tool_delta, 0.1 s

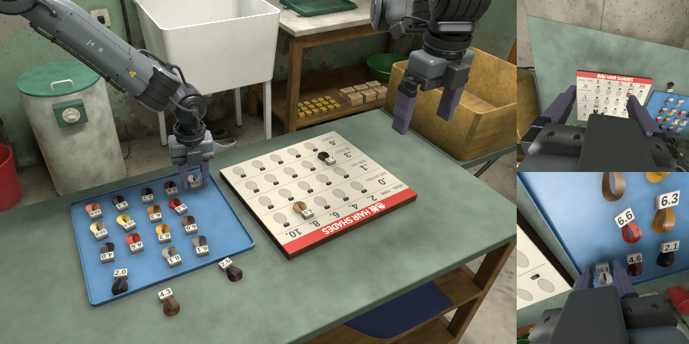R -146 636 761, -1 100 0, -96 -1 -27, 38. L 293 379 630, 0 100 0, -90 0 -45, 94. Base. Camera 1461, 1 62 78, 100 -1 0

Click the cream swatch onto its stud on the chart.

R500500506 L500500500 B500500500
